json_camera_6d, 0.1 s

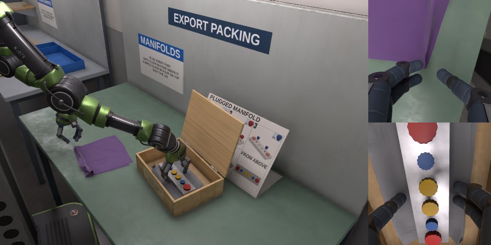R -34 219 1203, -1 84 54, -84 28 -46, 69, tips 0 -44 145, 12 42 147, -12 42 146. L -530 77 1351, -1 84 54, -78 33 -54, 20, tips 0 19 145, 12 -18 147, -12 -18 146. Base. Camera 871, 1 -84 -54
{"right": {"position": [-0.034, 0.219, 1.203], "rotation": [0.540, 0.454, -0.709, -0.842, 0.284, -0.460], "gripper": 0.069, "thumb": [0.000, -0.044, 0.145], "index": [0.012, 0.042, 0.147], "middle": [-0.012, 0.042, 0.146]}, "left": {"position": [-0.530, 0.077, 1.351], "rotation": [0.630, 0.423, -0.652, -0.777, 0.332, -0.535], "gripper": 0.020, "thumb": [0.000, 0.019, 0.145], "index": [0.012, -0.018, 0.147], "middle": [-0.012, -0.018, 0.146]}, "base": [0.000, 0.000, 0.000]}

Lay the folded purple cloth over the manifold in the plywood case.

{"right": {"position": [-0.033, 0.181, 1.178], "rotation": [0.542, 0.453, -0.708, -0.840, 0.285, -0.461], "gripper": 0.069, "thumb": [0.000, -0.044, 0.145], "index": [0.012, 0.043, 0.147], "middle": [-0.012, 0.042, 0.146]}, "left": {"position": [-0.530, 0.077, 1.351], "rotation": [0.630, 0.421, -0.652, -0.777, 0.332, -0.535], "gripper": 0.021, "thumb": [0.000, 0.019, 0.145], "index": [0.012, -0.018, 0.147], "middle": [-0.012, -0.018, 0.146]}, "base": [0.000, 0.000, 0.000]}
